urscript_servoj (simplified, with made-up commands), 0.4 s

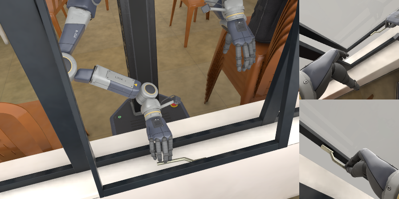R joints 27 54 -118 81 -26 -65 110, 570 -63 679, 55 -3 -83, 83 3 55, 0, tips 12 43 123, 21 48 125, 3 53 127, -13 46 121, -28 49 109. L joints 85 42 -75 139 40 -100 25, 357 255 864, 0 0 -100, -100 0 0, 96, tips 15 12 123, 21 -106 124, 4 -106 125, -13 -107 122, -28 -104 102. Torso joints 469. Camera 1018 -199 1382, -72 14 -68, 25 97 -6
right: servoj([0.4757, 0.9392, -2.0533, 1.4072, -0.4539, -1.1417, 1.9183])
right: rq_move(255)
right: set_thumb([0.012, 0.043, 0.123])
right: set_index([0.021, 0.048, 0.125])
right: set_middle([0.003, 0.053, 0.127])
right: set_ring([-0.013, 0.046, 0.121])
right: set_little([-0.028, 0.049, 0.109])
left: servoj([1.4843, 0.7258, -1.3013, 2.4181, 0.6998, -1.7502, 0.4411])
left: rq_move(0)
left: set_thumb([0.015, 0.012, 0.123])
left: set_index([0.021, -0.106, 0.124])
left: set_middle([0.004, -0.106, 0.125])
left: set_ring([-0.013, -0.107, 0.122])
left: set_little([-0.028, -0.104, 0.102])
set_torso([0.469])

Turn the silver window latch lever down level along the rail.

right: servoj([0.5099, 0.9258, -2.0685, 1.3664, -0.4836, -1.0440, 2.0385])
right: set_thumb([0.015, 0.047, 0.122])
right: set_index([0.020, 0.043, 0.123])
right: set_middle([0.003, 0.049, 0.125])
right: set_ring([-0.012, 0.047, 0.122])
left: servoj([1.4741, 0.7301, -1.2967, 2.4125, 0.7004, -1.7514, 0.4454])
